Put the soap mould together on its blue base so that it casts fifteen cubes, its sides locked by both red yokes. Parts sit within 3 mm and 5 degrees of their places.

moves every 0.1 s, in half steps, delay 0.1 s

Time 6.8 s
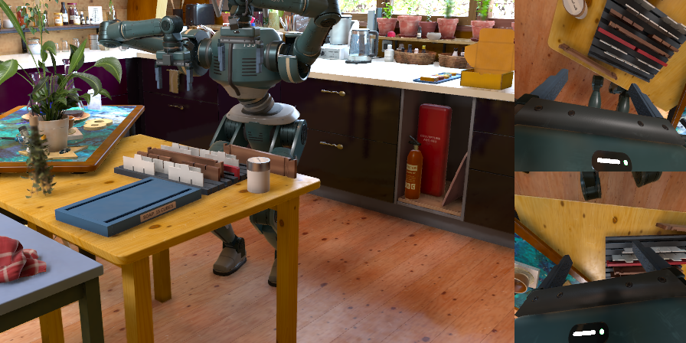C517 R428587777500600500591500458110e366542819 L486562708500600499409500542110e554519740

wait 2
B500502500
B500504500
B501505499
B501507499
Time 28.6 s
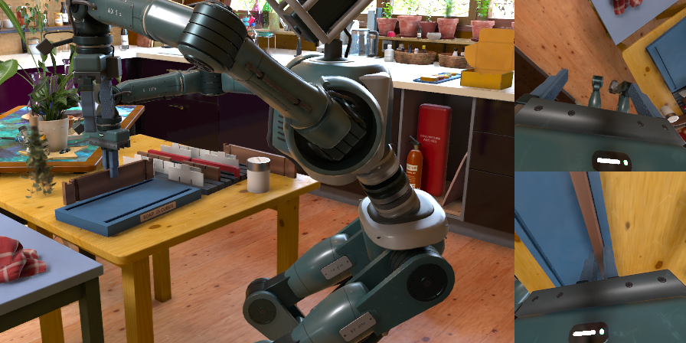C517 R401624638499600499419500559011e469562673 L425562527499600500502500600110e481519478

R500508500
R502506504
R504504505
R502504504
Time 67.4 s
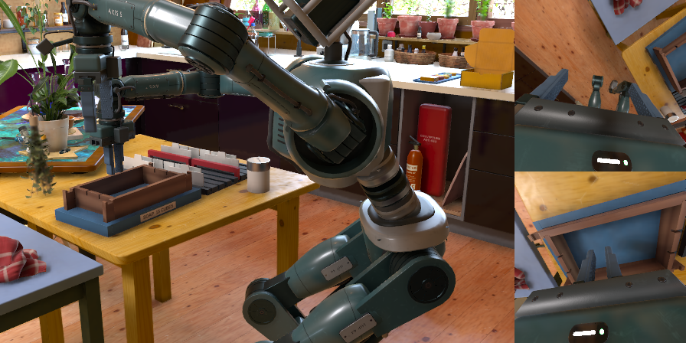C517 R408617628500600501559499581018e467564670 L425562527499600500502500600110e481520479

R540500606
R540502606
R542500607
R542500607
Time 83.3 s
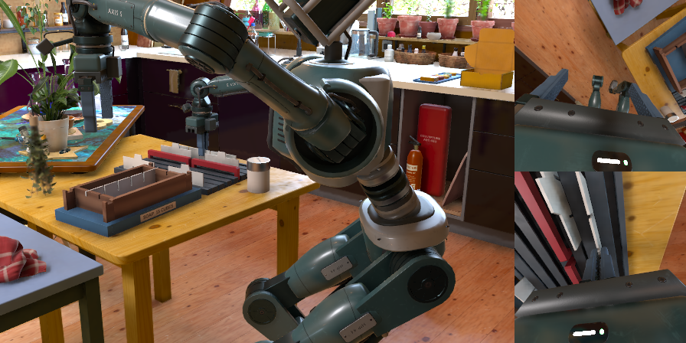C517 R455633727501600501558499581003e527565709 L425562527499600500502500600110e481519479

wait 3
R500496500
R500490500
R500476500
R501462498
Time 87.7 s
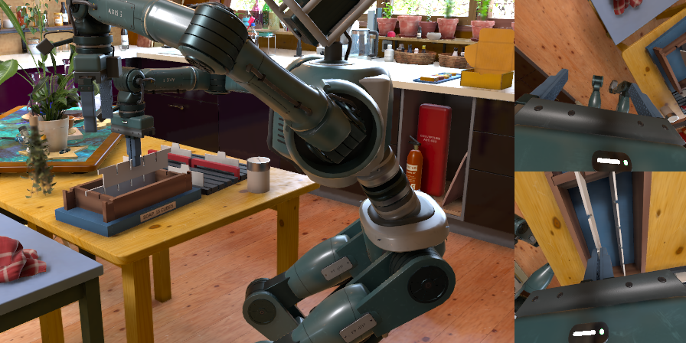C517 R420611623500600501419499559002e472562678 L425562527499600500502500600110e482519479

R496500495
R493502492e495492493
R495508493
R498512496
R500518500
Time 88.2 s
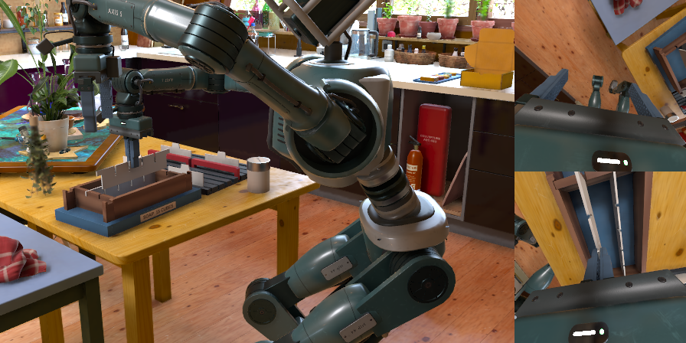C517 R420612622500600501419499559002e471562676 L425562527499600500502500600110e482519479

R500520500
R500522500
R500526500497500501500
R499528502
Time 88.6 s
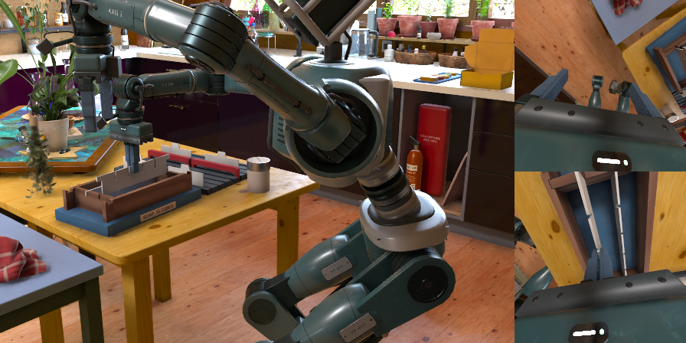C517 R419616622500600501419499559002e471563676 L425562527499600500502500600110e481519479

R501526503498500503500
R500524500499500502500
R500520500
R500516500
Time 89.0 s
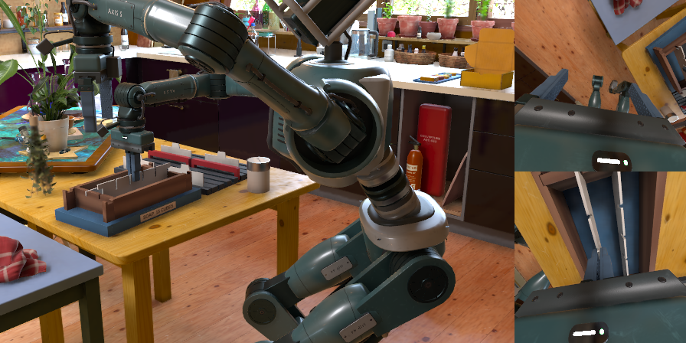C517 R420622622499600500419499559002e472566678 L425562527499600500502500600110e481519479

R500510500
R500508500
R500506500501500498500
R501504498
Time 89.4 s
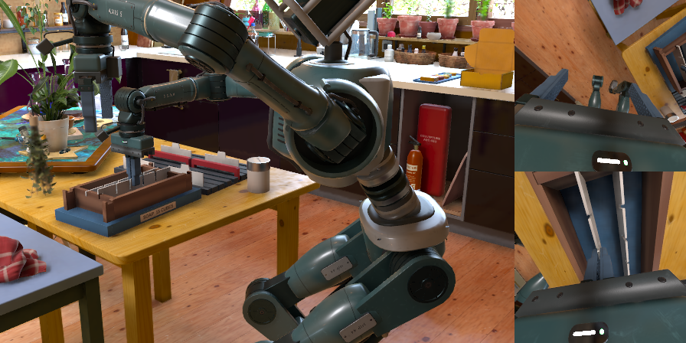C517 R419624622499600500419499559002e472567677 L425562527499600500502500600110e481519479

R499504497503500499500
R498502499503500499500
hold
hold
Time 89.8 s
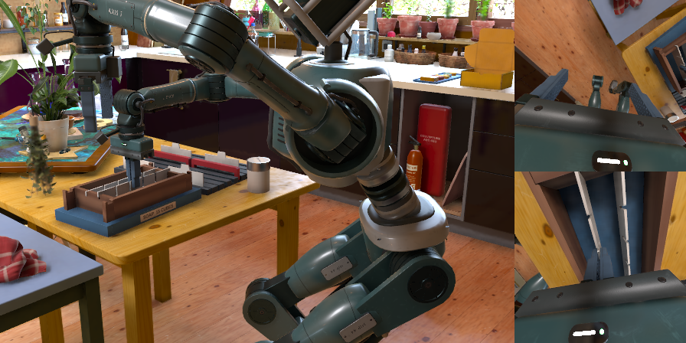C517 R419625622500600501419499559002e471568676 L425562527499600500502500600110e482519479

R500500500
hold
R500504500
R502508501
R502512501
R500510500
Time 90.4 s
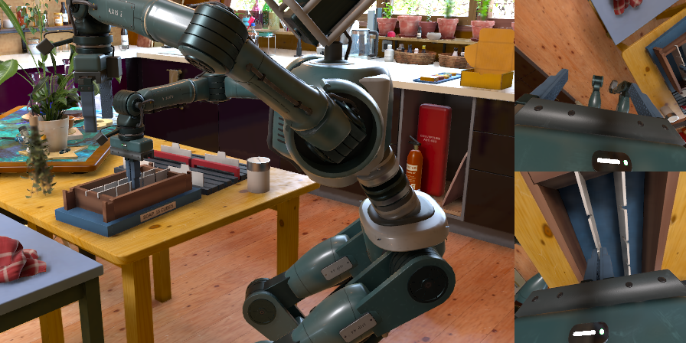C517 R419626622500600501419499559002e471568676 L425562527499600500502500600110e482519479

hold
R500502500
hold
hold
R500502500500500500516
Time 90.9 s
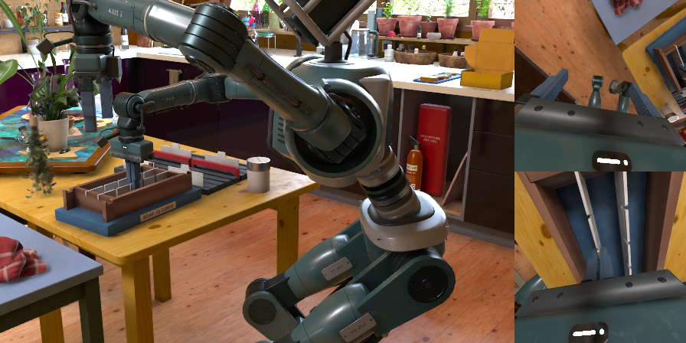C517 R419627622500600501419499559002e471568676 L425562527499600500502500600110e481519479

hold
hold
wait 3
R500496500
R500490500
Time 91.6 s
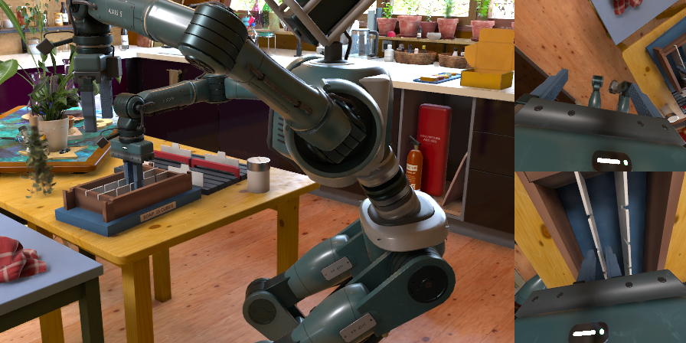C517 R419627622500600501419499559018e471568676 L425562527499600500502500600110e481519479

R500472504
R502456513
R504454544500506500500
R510464575500514500500
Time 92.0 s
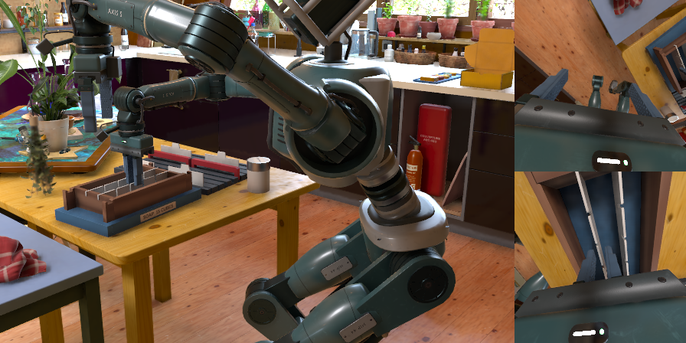C517 R420622623500600501419499559018e472566677 L425562527499600500502500600110e481519479

R512478595498526499500
R511490597500534500500
R511498589500538500500
R510500582500540500500
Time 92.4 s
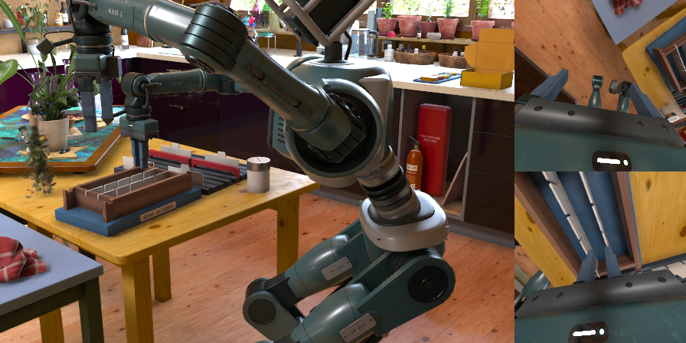C517 R422617641500600501430499571018e480564687 L425562527499600500502500600110e481519479

R509500579500540500500
R509500579500540500500
R510500578501540498500
R509500579501540498500
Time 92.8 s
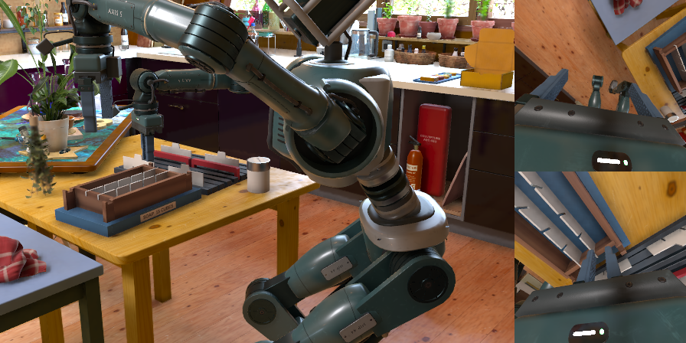C517 R424617657500600500453500588018e489565695 L425562527499600500502500600110e481519479

R508500578500538500500
R509500579502538501500
R510500578502540501500
R510500578500540500500e528494516
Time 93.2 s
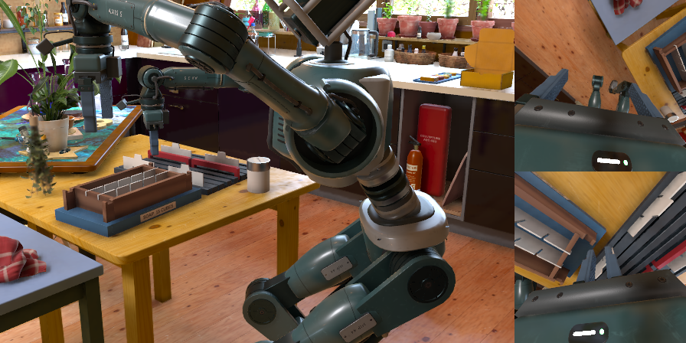C517 R425617674500600501479499598018e496565699 L425562527499600500502500600110e481519479

R509500577500540500500e527494513
R508500578500540500500e521494512
R509500579500538500500
R509500579500538500500
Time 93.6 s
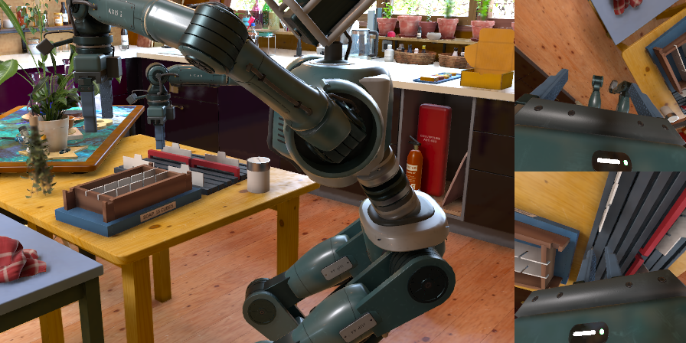C517 R427617690500600501508499600018e502564702 L425562527499600500502500600110e481519479

R510500578502538501500
R509500579503540499500
R509500584501540498500
R509500588500538500500
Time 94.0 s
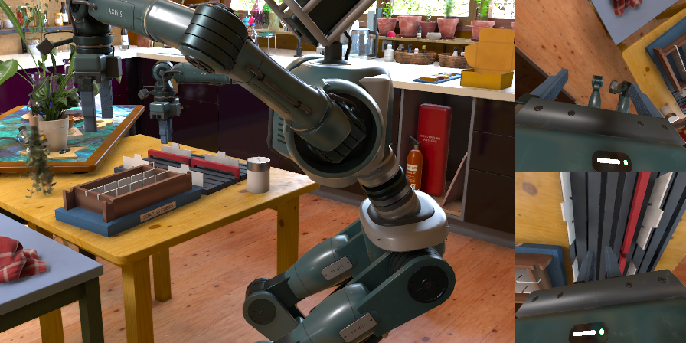C517 R429617707501600501536499593018e505564703 L425562527499600500502500600110e482519479

R510502594500532500500
R511504597500524500500
R509510579502512501500
R507516555502504501500
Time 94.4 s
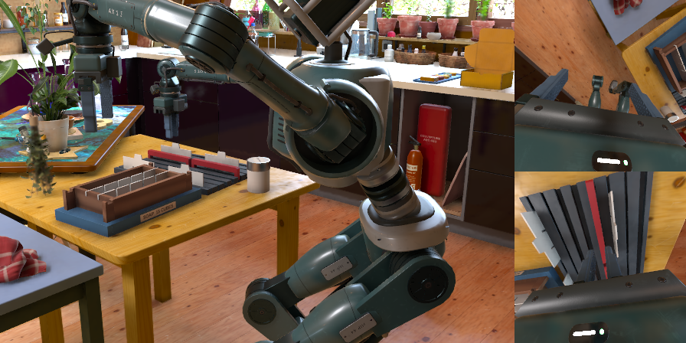C517 R431617726501600500557499582018e502564702 L425562527499600500502500600110e482519479

R503514527
R499512509
hold
hold
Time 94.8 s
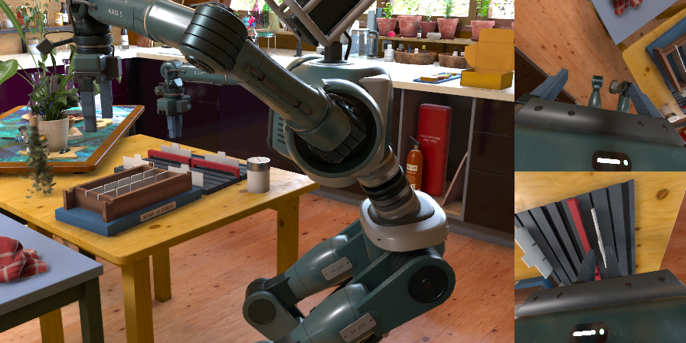C517 R432620733501600501558499581018e500565701 L425562527499600500502500600110e482519479

hold
hold
R500504500
R500512500
R500524500
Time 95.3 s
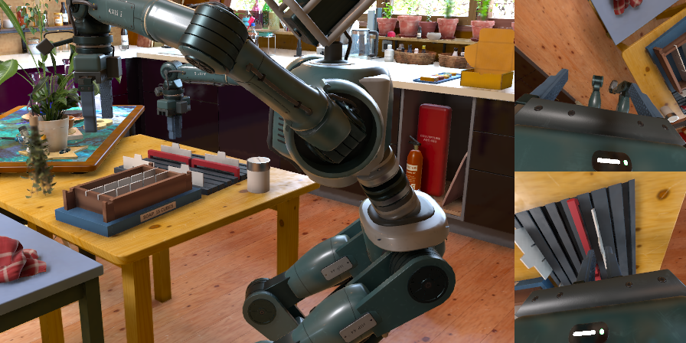C517 R432620733501600501558499581018e500565701 L425562527499600500502500600110e481519479

R500534500
R500536500
R500532500
R500524500
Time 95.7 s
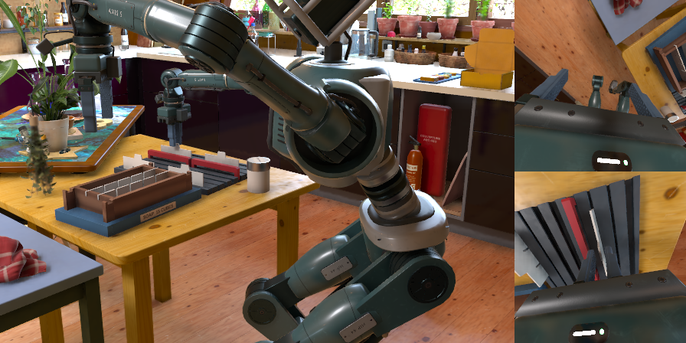C517 R432627733501600501558499581018e500567701 L425562527499600500502500600110e481519479

R500516500
hold
R500502500
R500500500500500500482
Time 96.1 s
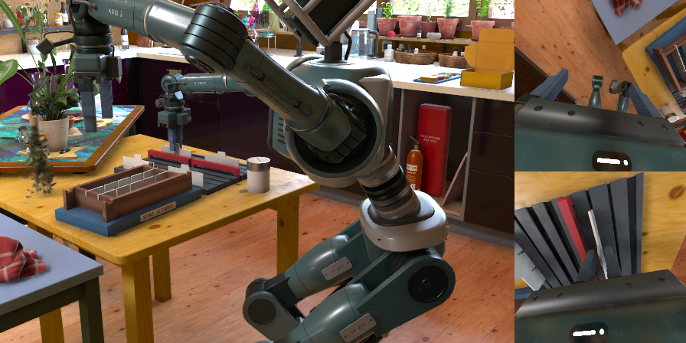C517 R433630733501600501558499581018e500568701 L425562527499600500502500600110e481519479

hold
hold
hold
hold
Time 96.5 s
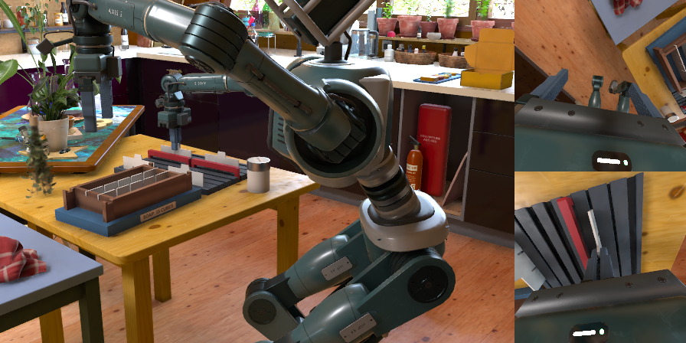C517 R433630733501600501558499581002e500568701 L425562527499600500502500600110e481519479

hold
R500496500
R500492500
R500478500
R501464498
R500442493
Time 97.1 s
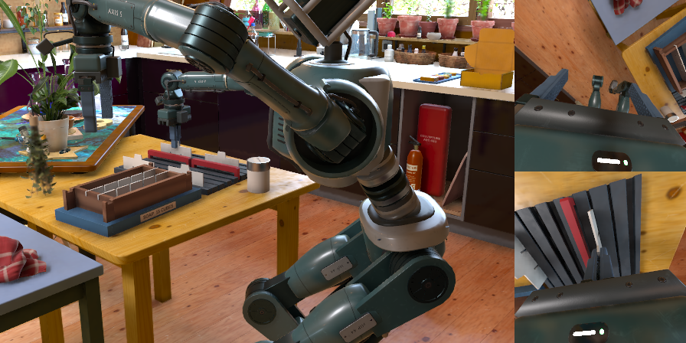C517 R432626733501600501558499581002e500567701 L425562527499600500502500600110e481519479

R499428481
R497420457
R496424435
R495442414
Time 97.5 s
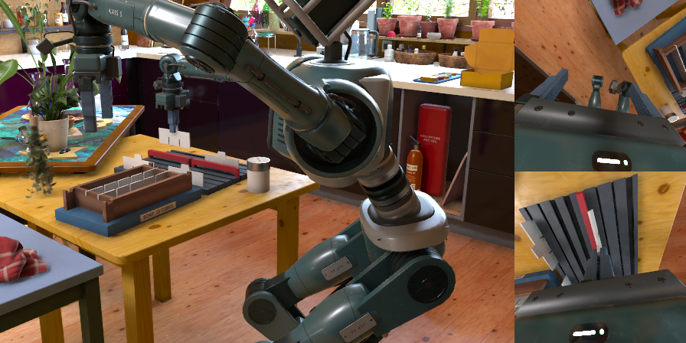C517 R432612727501600501558499581002e502563702 L425562527499600500502500600110e481519479

R493460401e510488503
R492478394e502488501
R492490389498502499500
R492498389
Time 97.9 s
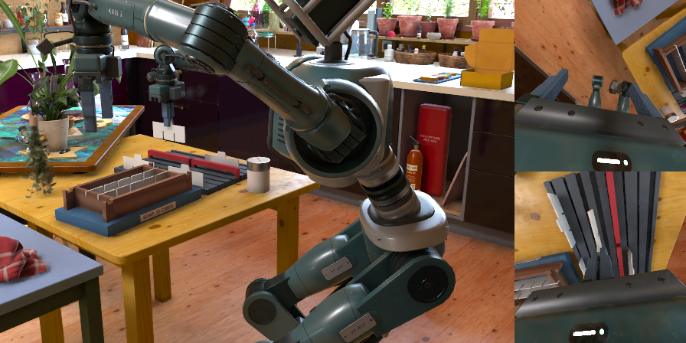C517 R430605704501600502559498581002e505561703 L425562527500600500502500600110e481520479

R491500388
R491500388
R491502388
R491502388
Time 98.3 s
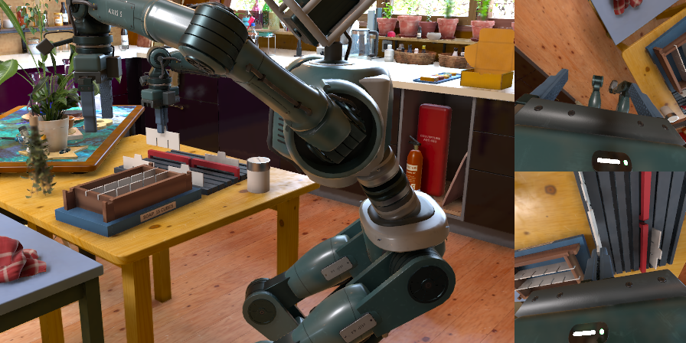C517 R429604684500600501559499581002e502561702 L425562527499600500502500600110e482519479

R491500388
R491498391
R491500391e454494471
R493502397e454494468
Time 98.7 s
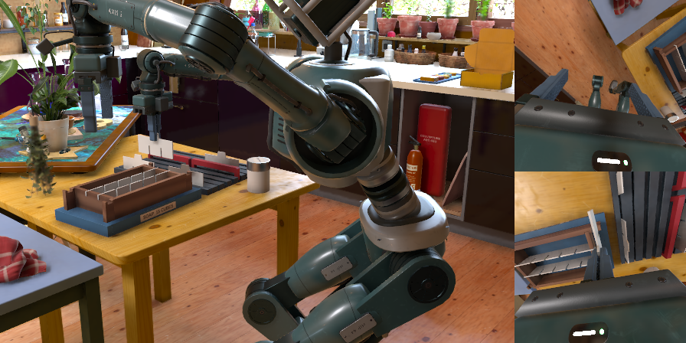C517 R427605661500600501559499581002e493561697 L425562527499600500502500600110e482519479

R493504404e456494465
R496510426
R496512451
R498510476
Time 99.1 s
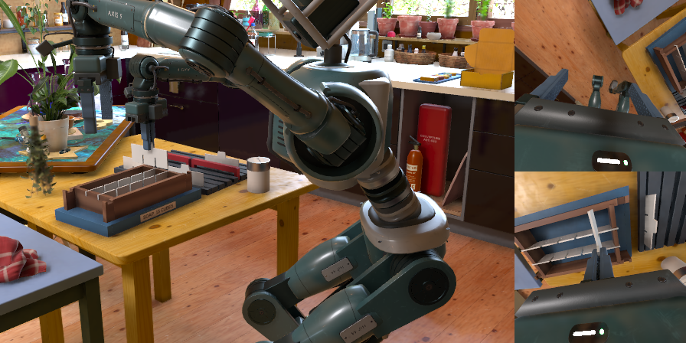C517 R426606643501600501559499581002e484560691 L425562527500600500502500600110e482521479

R499510490
R500508500
hold
R501504503
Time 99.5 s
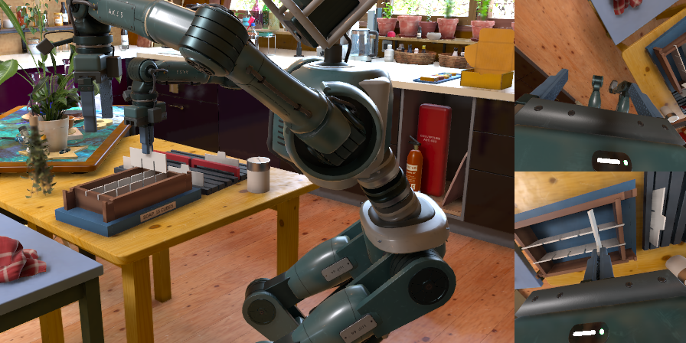C517 R426608641500600501559499581002e483561689 L425562527499600500502500600110e482520479

R500502500
hold
hold
R500508500500502500500
R500516500
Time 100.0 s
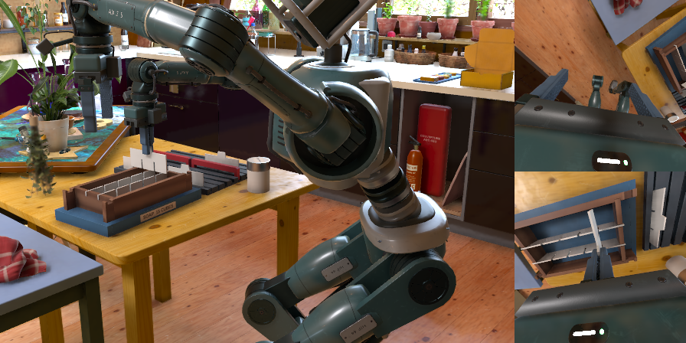C517 R426608641500600501559499581002e483561689 L425562527499600500502500600110e482520479

R499520502500502500500
R499516502
R500516500
R500518500
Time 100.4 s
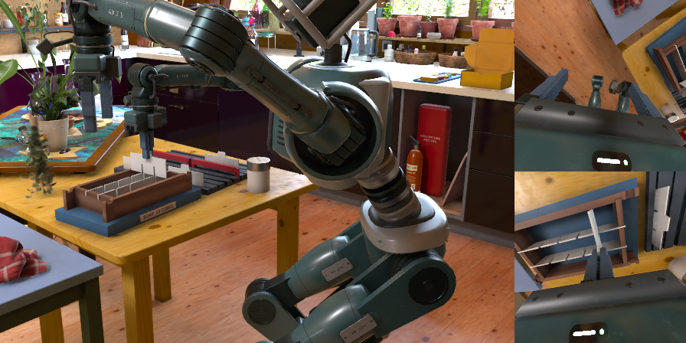C517 R426612641500600501560499580002e483562690 L425562527499600500502500600110e482520479

R500522500
R500522500
R500520500
R500516500
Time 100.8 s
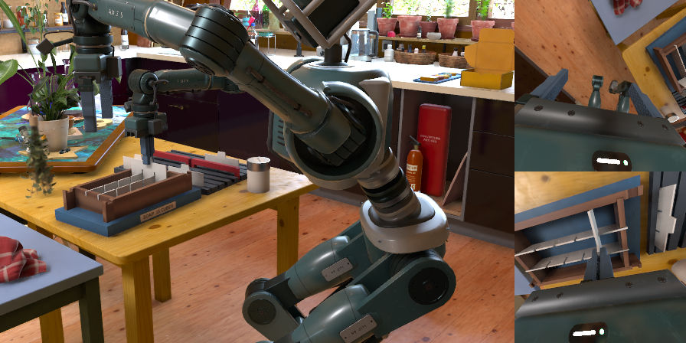C517 R426616641500600501560499580002e483564690 L425562527499600500502500600110e482520479

R500512500
R500510500
hold
hold
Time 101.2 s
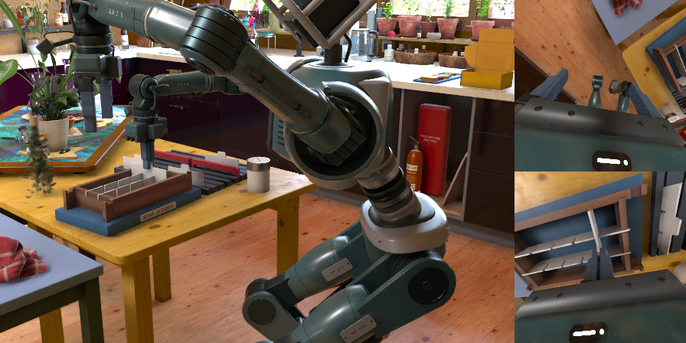C517 R426619641500600501560499580002e483565690 L425562527499600500502500600110e482520479

hold
R500508500
R500518500500498500500
R500522500
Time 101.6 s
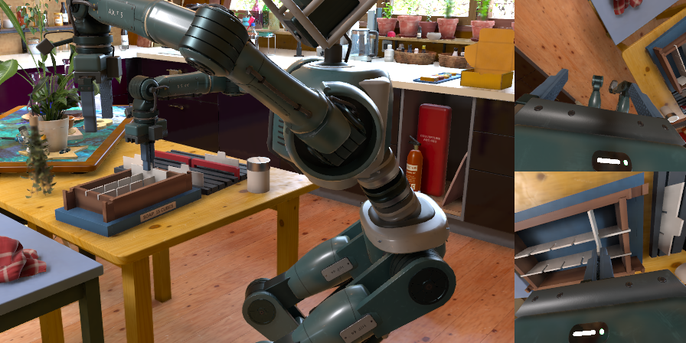C517 R426620641500600501560499580002e483565690 L425562527499600500502500600110e482520479

R500520500
R500516500
R500512500
hold
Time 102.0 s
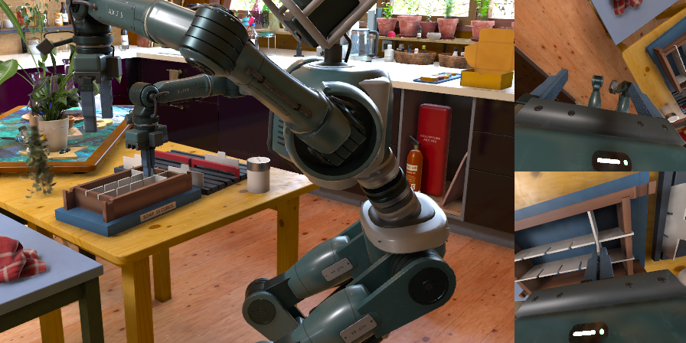C517 R426624641500600501559499581002e483567690 L425562527499600500502500600110e482520479

hold
hold
R500504500500500500516
hold
hold
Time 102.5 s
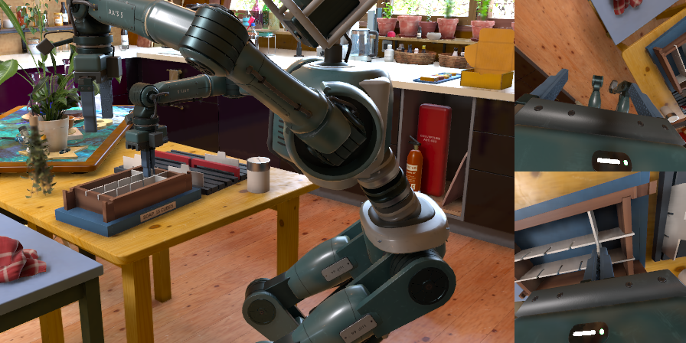C517 R426624641500600501559499581007e483567690 L425562527499600500502500600110e482520479

hold
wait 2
R500496500
R500490500
R500476500
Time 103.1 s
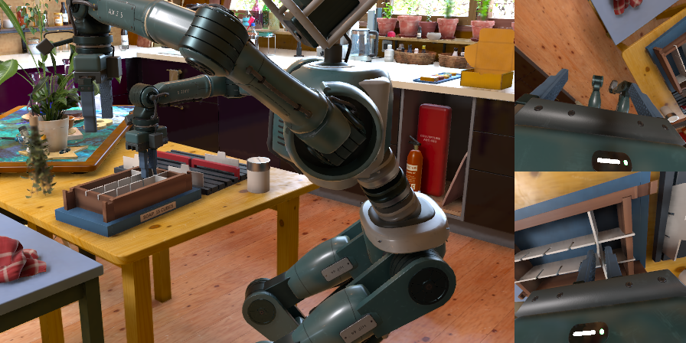C517 R426624641500600501559499581018e483567690 L425562527499600500502500600110e482520479

R502464504
R512454516
R524454535
R540468558
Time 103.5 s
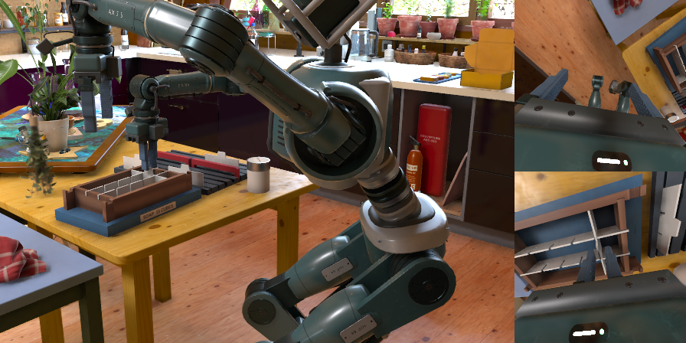C517 R427618642500600501559499581018e484565691 L425562527499600500502500600110e482520479

R554484575
R559496582
R559502582500498500500
R555510576
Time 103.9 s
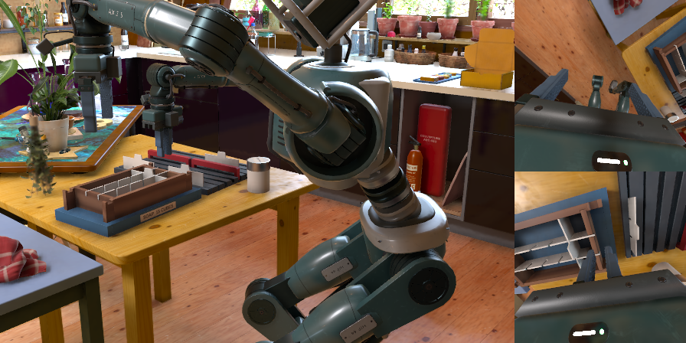C517 R436613656500600501559500581018e498564700 L425562527499600500502500600110e482520479

R547518567
R531528546
R517534526
R507526508501500498500
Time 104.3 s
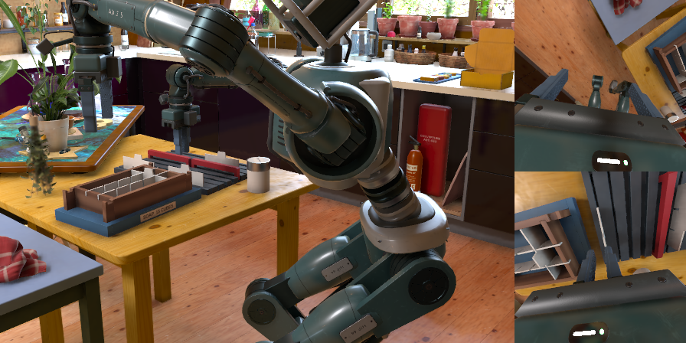C517 R446616670500600500559500581018e512565706 L425562527499600500502500600110e482520479

R502514501
hold
hold
hold
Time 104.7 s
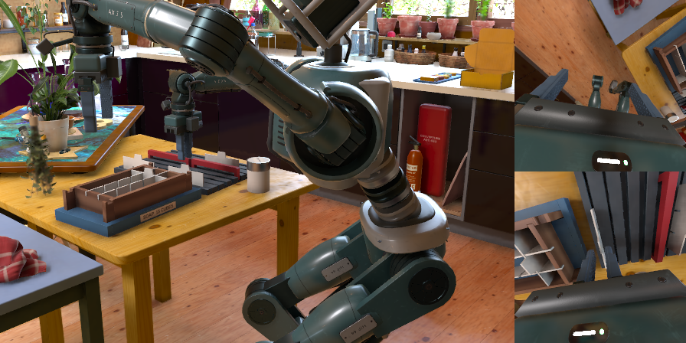C517 R447620671501600501558499581018e513566706 L425562527499600500502500600110e482520479

R500504500
R500512500
R500524500
R500534500
R500536500
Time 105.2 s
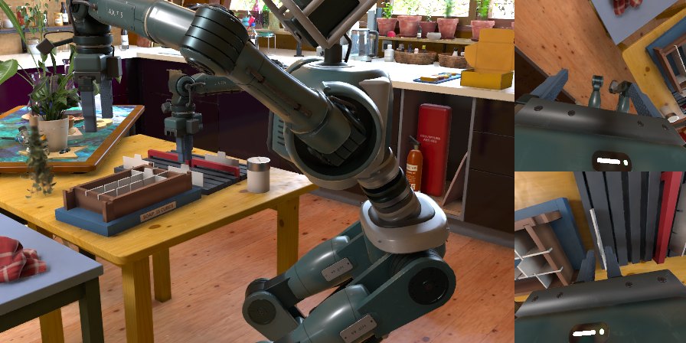C517 R447623671501600501558499581018e513566706 L425562527499600500502500600110e482520479

R500532500
R498522499
R500516500
R500508500
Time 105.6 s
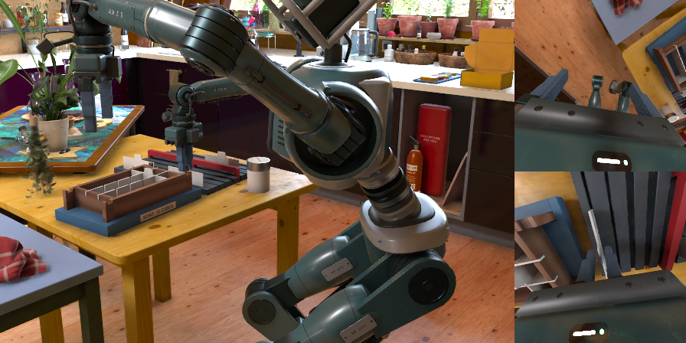C517 R447629671501600501558499581018e513567706 L425562527499600500502500600110e482520479

hold
hold
R500500500500500500482
hold
hold
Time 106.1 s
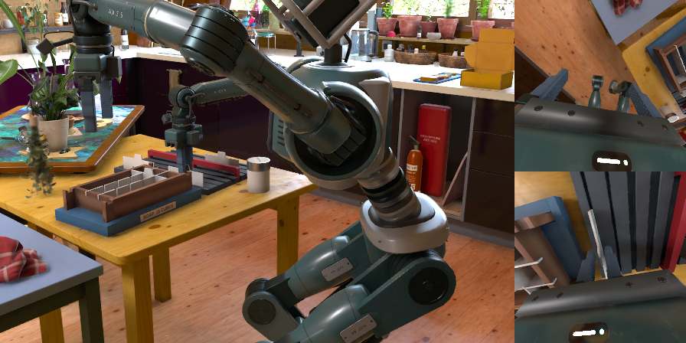C517 R447630671501600501558499581018e513568706 L425562527499600500502500600110e482520479

hold
hold
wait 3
R500496500
R500490500
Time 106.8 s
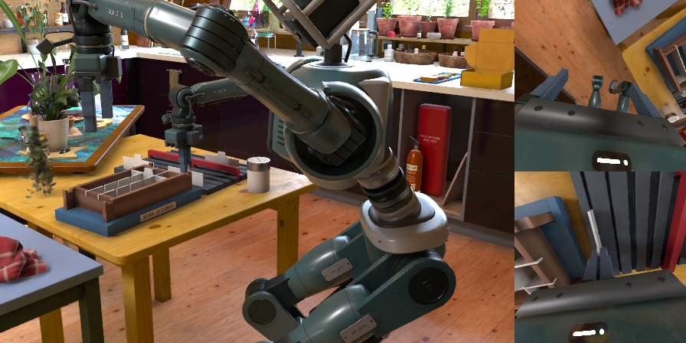C517 R447630671501600501558499581002e513568706 L425562527499600500502500600110e482520479

R500476500
R498460499
R496436495e496482500
R490418485e484478495 Le501496498
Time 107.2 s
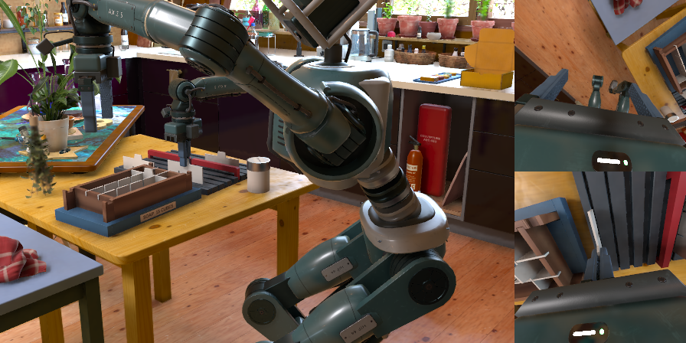C517 R447624671501600501558499581002e513567706 L425562527499600500502500600110e482520479

R478410466e462476485
R463418448
R449438429
R439460414
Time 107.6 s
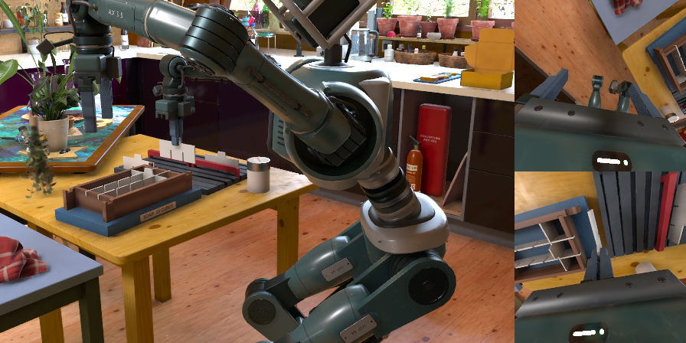C517 R441606663501600501559499581002e506562704 L425562527499600500502500600110e482520479

R434482406
R434494406
R437504410499502502500
R440508417
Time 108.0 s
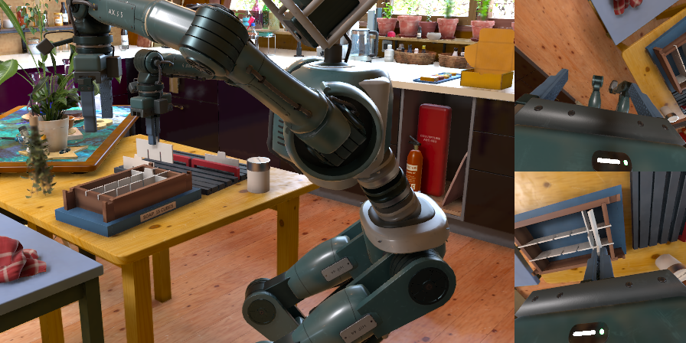C517 R428603644501600501559499581002e487560693 L425562527499600500502500600110e482520479

R454516436
R471522458
R486522480500500500500
R494516494
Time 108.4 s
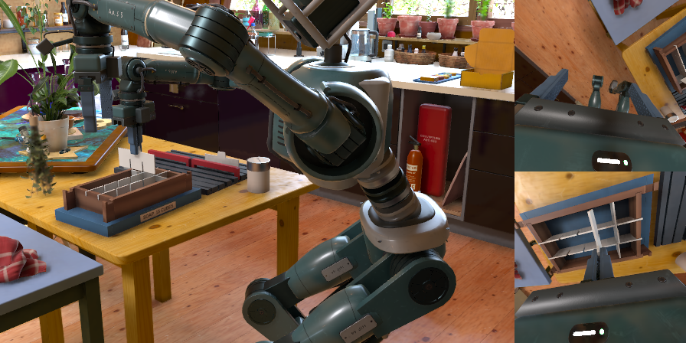C517 R419606632500600501559499581002e475560682 L425562527499600500502500600110e482520479

R500508500
R502504501
hold
R500502500
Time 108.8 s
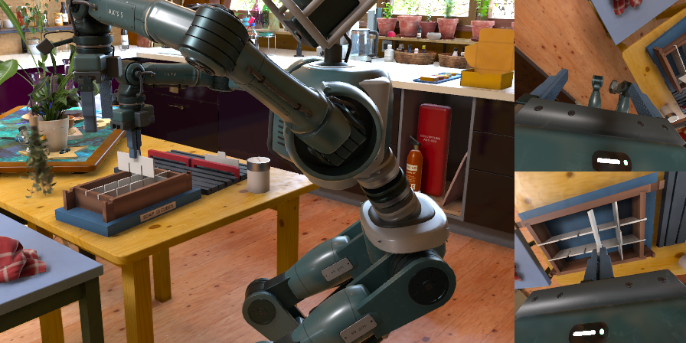C517 R419608631500600501559499581002e475561681 L425562527499600500502500600110e482520479

hold
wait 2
R499508502
R499516502
R499518502
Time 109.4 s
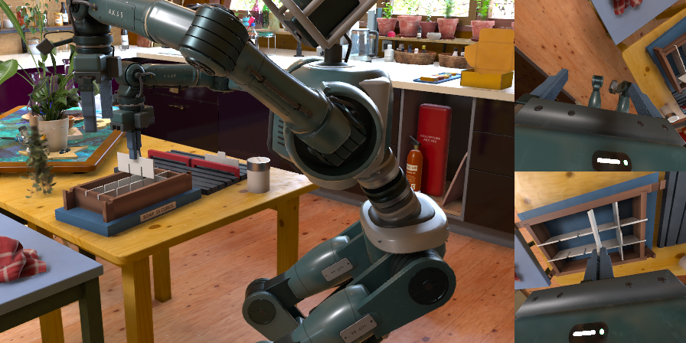C517 R419609632501600501559499581002e475562681 L425562527499600500502500600110e482520479

R500516500
R500516500
R500520500
R500520500
